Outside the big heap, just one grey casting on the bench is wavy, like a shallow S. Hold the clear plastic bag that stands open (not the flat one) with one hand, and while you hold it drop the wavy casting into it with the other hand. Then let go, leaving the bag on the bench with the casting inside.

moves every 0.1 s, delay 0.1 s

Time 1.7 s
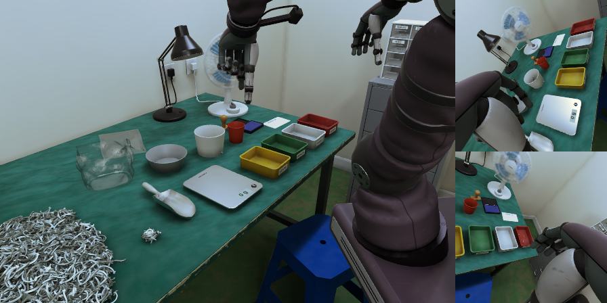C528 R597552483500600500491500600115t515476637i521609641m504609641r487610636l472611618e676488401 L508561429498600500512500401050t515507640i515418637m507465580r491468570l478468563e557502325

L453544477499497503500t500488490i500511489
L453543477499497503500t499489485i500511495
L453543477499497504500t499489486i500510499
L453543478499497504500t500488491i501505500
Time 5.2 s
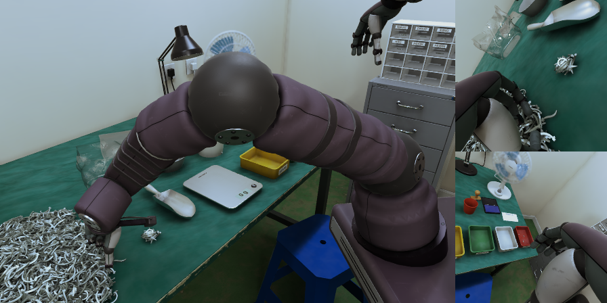C528 R597552483500600500491500600115t515476637i521609641m504609641r487610636l472611618e676488401 L430648393483598495529500404012t515479621i516438623m507465580r491467571l478468562e503532334

L501499500
L502500501
L504502501
L505503502
L506503502
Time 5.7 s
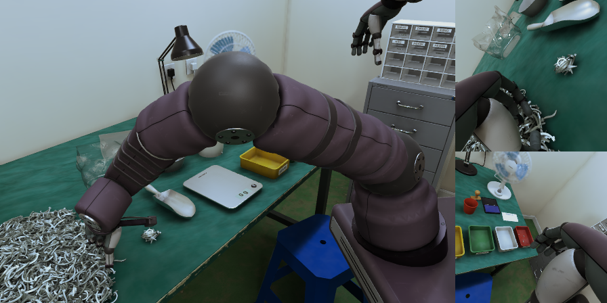C528 R597552483500600500491500600115t515476637i521609641m504609641r487610636l472611618e676488401 L430649393483598495529500404012t515479621i516438623m507465580r491467571l478468562e503532334

L505503502
L505504502
L505504502
L506504502
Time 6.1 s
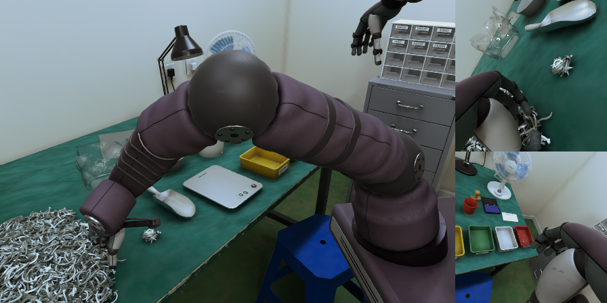C528 R597552483500600500491500600115t515476637i521609641m504609641r487610636l472611618e676488401 L432650394483598495530500404012t515479621i516438623m507465580r491467571l478468562e502531335

L506503502
L505503502
L505504502
L505504502
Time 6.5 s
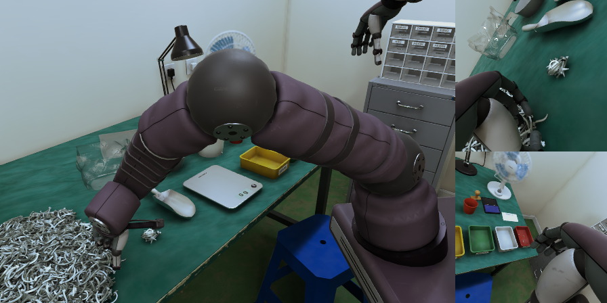C528 R597552483500600500491500600115t515476637i521609641m504609641r487610636l472611618e676488401 L434652394483598495529500404012t516479621i516438623m507465580r491467571l478468562e502531336

L506504502
L506503502
L504504502
L501504502
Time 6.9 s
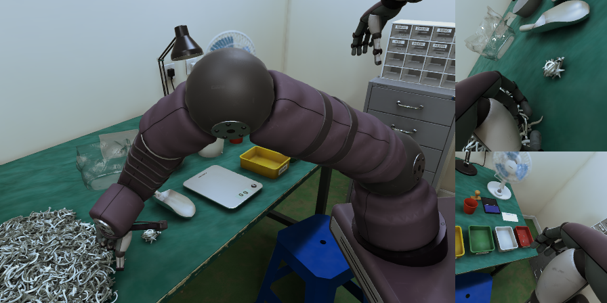C528 R597552483500600500491500600115t515476637i521609641m504609641r487610636l472611618e676488401 L435653395483598495529500404012t515479621i516438623m507465580r491467571l478468562e502531337

L499505502
L498505502
L498505502
L497504502
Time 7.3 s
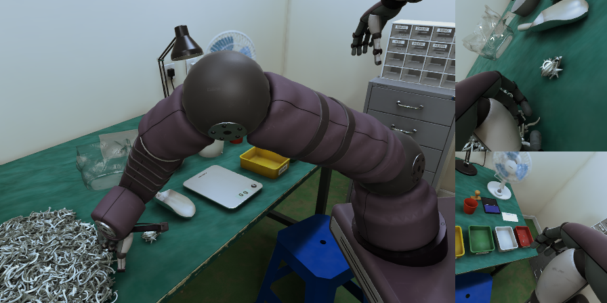C528 R597552483500600500491500600115t515476637i521609641m504609641r487610636l472611618e676488401 L435655396484599495529500404012t515479621i516438623m507465580r491467571l478468562e500532338

L497504502
L497504502
L498505502
L498505502
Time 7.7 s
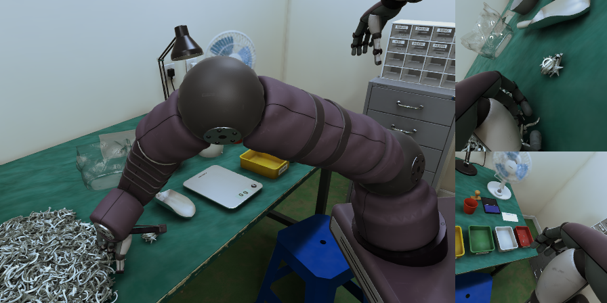C528 R597552483500600500491500600115t515476637i521609641m504609641r487610636l472611618e676488401 L434657397483599495529500404012t516479621i516438623m507465580r491467571l478468562e499534339

L498505502
L497505502
L501499499i499498501
Lt500500501
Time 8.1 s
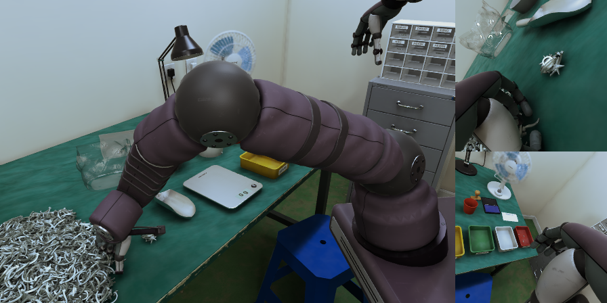C528 R597552483500600500491500600115t515476637i521609641m504609641r487610636l472611618e676488401 L433659397483598495529500404011t516479621i516440621m507465580r491467571l478468562e498535339

Li499497502
Lt500500501
Li499498502
hold
Lt501495500i500503501
Li501505500
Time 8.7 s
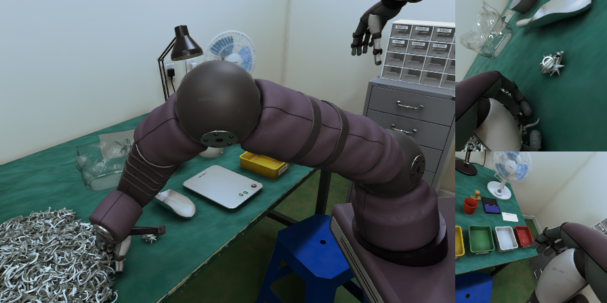C528 R597552483500600500491500600115t515476637i521609641m504609641r487610636l472611618e676488401 L433658397483598495529500404012t515478622i516438623m507465580r491467571l478468562e498535339

hold
Lt500498500i500505500
Li500505500
Lt500499500i500505500
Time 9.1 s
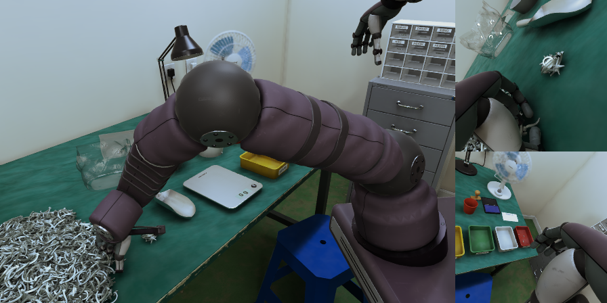C528 R597552483500600500491500600115t515476637i521609641m504609641r487610636l472611618e676488401 L433658397483598495529500404004t516473622i516443623m507465580r491467571l478468562e498535339

Lt500498500i500505500
Lt501497500i501505500
Lt501496500i501505500
Li501505500
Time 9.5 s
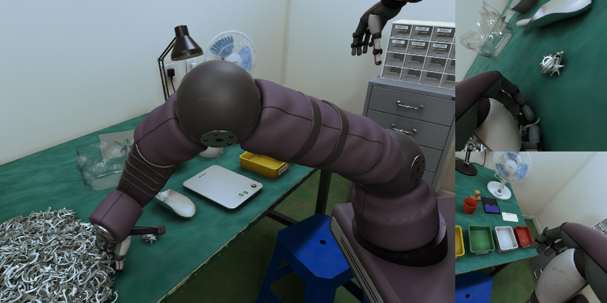C528 R597552483500600500491500600115t515476637i521609641m504609641r487610636l472611618e676488401 L433658397483598495529500404000t516471622i517448623m507465580r491467571l478468562e498535339

Lt500497500i500504501
Lt500497500i500503501
L501501499t500497500
Lt500500499i500501499m500500499r500500499
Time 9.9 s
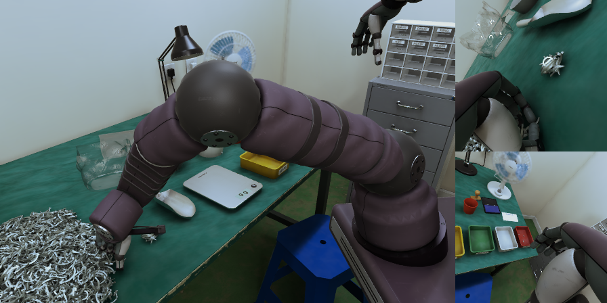C528 R597552483500600500491500600115t515476637i521609641m504609641r487610636l472611618e676488401 L433658397483598495529500404000t517468622i518452623m507465580r491467571l478468562e498535339

L501500499t500498498i501504497m500500497r500500496l500500498
Lm500500496l500500497
Lt500497499m500500496r500500496
Lt500496499i500504499m500500496r500499496l500499497
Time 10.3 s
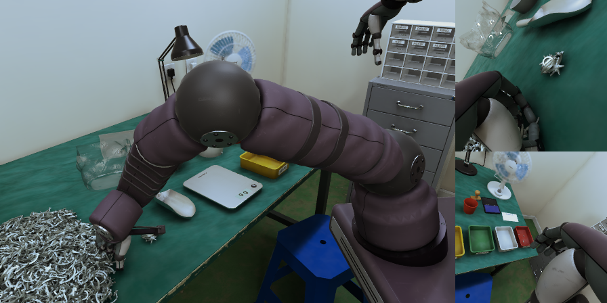C528 R597552483500600500491500600115t515476637i521609641m504609641r487610636l472611618e676488401 L433658397483598495529500404000t517468621i518453622m507465577r491467567l478468560e498535339

Lm500500496l500499497
Lm500500496r500499497l500499497
Lm500500496r500499497l500499497
hold
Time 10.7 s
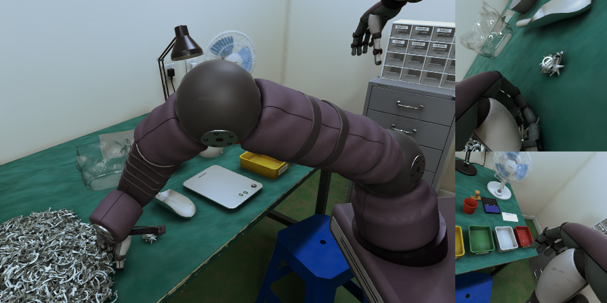C528 R597552483500600500491500600115t515476637i521609641m504609641r487610636l472611618e676488401 L433658397483598495529500404000t517468622i518453623m507465572r491466563l478467557e498535339

Lm500499497r500499497l500499498
hold
hold
hold
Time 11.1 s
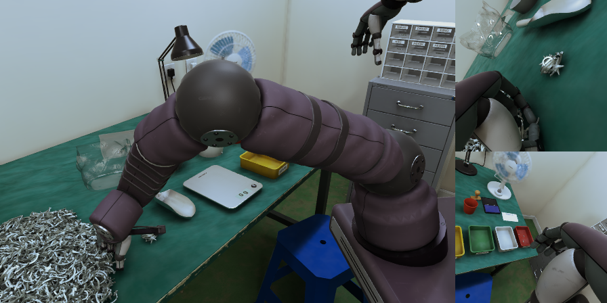C528 R597552483500600500491500600115t515476637i521609641m504609641r487610636l472611618e676488401 L433658397483598495529500404000t517468622i518453623m507464568r491465559l478466554e498535339

hold
L501498500
hold
L502495500
L503493500
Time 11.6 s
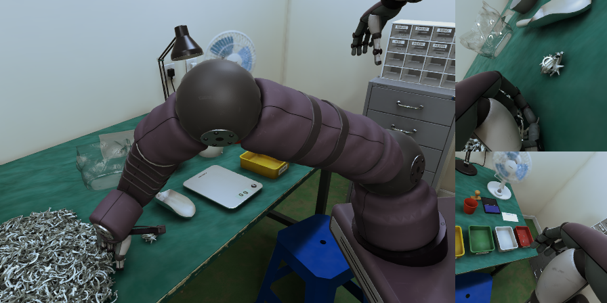C528 R597552483500600500491500600115t515476637i521609641m504609641r487610636l472611618e676488401 L433658397483598495529500404000t517468622i518453623m507464568r491465559l478466554e498535339

L504489500t500497499i500502499r500500501
L505488501m500500502r500500502l500500501
L507485502m500500503r500501503l500501502
L509483503
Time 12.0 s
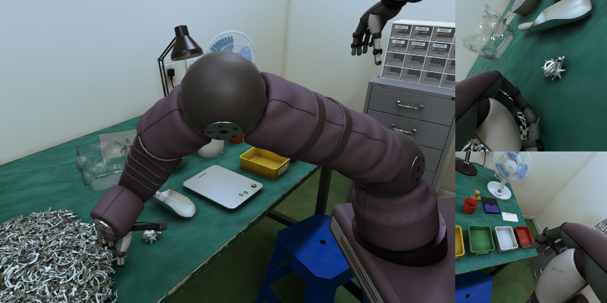C528 R597552483500600500491500600115t515476637i521609641m504609641r487610636l472611618e676488401 L434655397483598495529500404000t517468622i518453623m507464569r491465561l478466554e500532339

L509485502m500500502r500501502
L507488501
L505493501
hold
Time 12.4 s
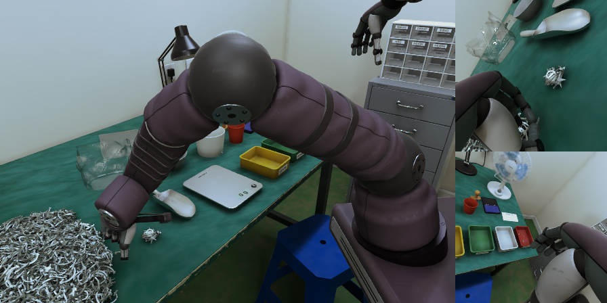C528 R597552483500600500491500600115t515476637i521609641m504609641r487610636l472611618e676488401 L437650398483598495529500404000t517468622i518453623m507464571r491466563l478467556e502528340

hold
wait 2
Ri499500500m500492500r500498500
Ri497500500m500463493r500475500l499490505
Ri495500500m501438470r501441483l499455506
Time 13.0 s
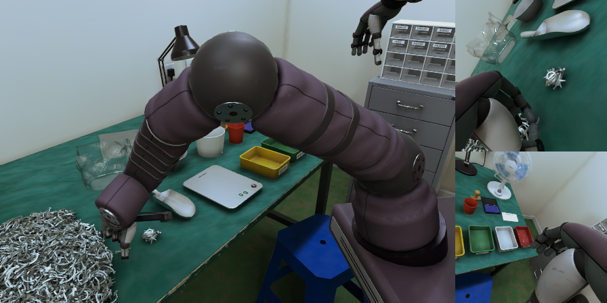C528 R597552483500600500491500600115t515476637i520609641m504604640r487608636l472611618e676488401 L437650398483598495529500404000t517468622i518453623m507464571r491466563l478467556e503527339

Ri495500500m502442450r503431452l503424481
Rm502465450r504452439l506435448
Rr503481460l505470443
Rm501497489r501497485l503496468
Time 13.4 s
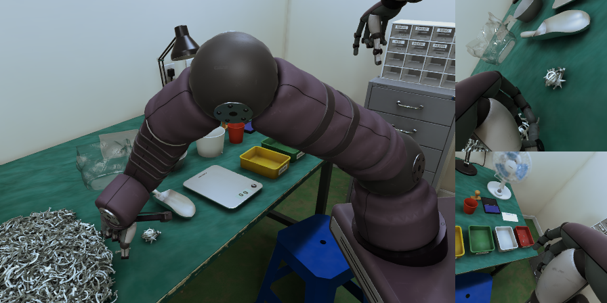C528 R597552483500600500491500600083t515475637i515609641m506537587r491533582l476530586e676488401 L437650398483598495529500404000t517468622i517453623m507464571r491466563l478467556e503527339

Rm500499496r500500493l501502488
R501500500t500505502i500494500l501501494 L501498500
R497504499500499500500t500511502i500488500m500500499 L505497501
R492509498500497500500t500511502i500488500 L511495502
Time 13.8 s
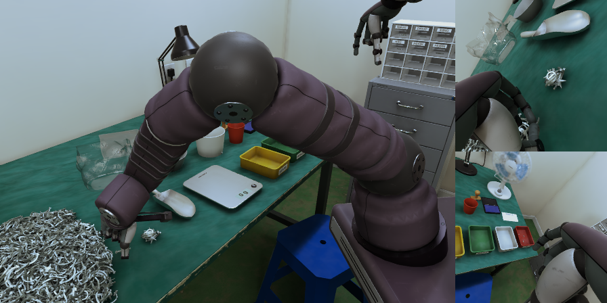C528 R597552483500600500491500600074t515480639i515603641m506535580r491532571l478532563e676488401 L437650398483598495529500404000t517468622i517453623m507464571r491466563l478467556e503527340

R484518496500494500500t500513501i500488500 L522492504
R476527495500491500500t500512500i500488500 L531489507500499500500
R468536493500489500500t500511499i500488497 L540487511500496500500
R463542493500487500500t500509495i500488491 L545489514499492500500
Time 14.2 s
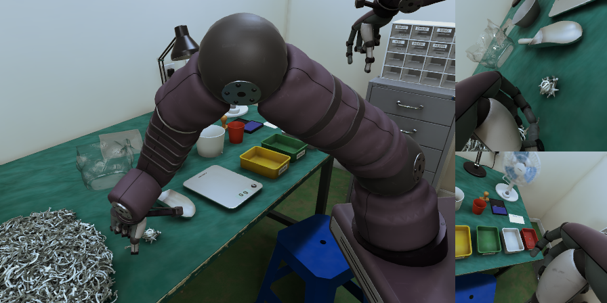C528 R589560481501600500482500598049t515497640i515587640m506535580r491532571l478532562e672489403 L446647401483598495531500405000t517468622i517453623m507464571r491466563l478467556e507520343

R460545492500486501500t500510489i500486483 L546493517499487499500
R459547492500485501500t500511484i500489486 L545496519500483500500
R458547492500485501500t500509487i500490492 L543497520500480500500l500500501e513476553
R458547492500485501500t500512492i501492498 L542498520500478500500t501496498i501504498r500500499e511483542
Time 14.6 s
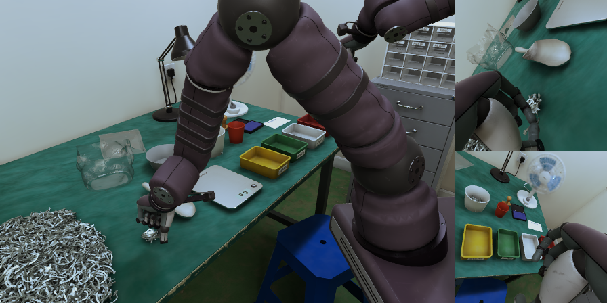C528 R575576479501600500466500594028t516510624i515571623m506535580r491532571l478532562e663490410 L461645407485599492547500412000t517468622i517453623m507464571r491466563l478467556e512509361

R458546492500485501500i500495500 L541500520500477500500m500500499r500499499l500499499e507491531
R458546491500485501500t500505499i500497500 L541502520500477500500t501495498i501505498m500499498r500499498e501498520
R458545491500485501500t500502500 L541505519499479500500r500499498l499499498e493505510
R458546491500485501500 L539508518499482499500t500495498m500499498r500499498e485513502
